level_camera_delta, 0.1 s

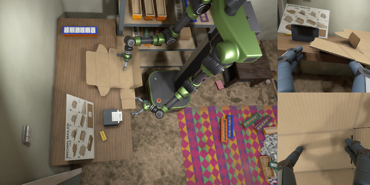R 71 1548 791, -18 98 0, -11 -2 99, 111, tips 0 -65 145, 12 63 146, -12 64 146. L 155 1562 410, -100 -2 -7, -6 -3 100, 110, tips 0 64 145, 12 -63 146, -12 -63 147. Base. Camera 2367, 13 94 32, 99 -13 0

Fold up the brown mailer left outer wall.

R502513501499501499485t500509502i500500500m500477503 L497461512502522487499t500500500i500500500m500500499 B500500500
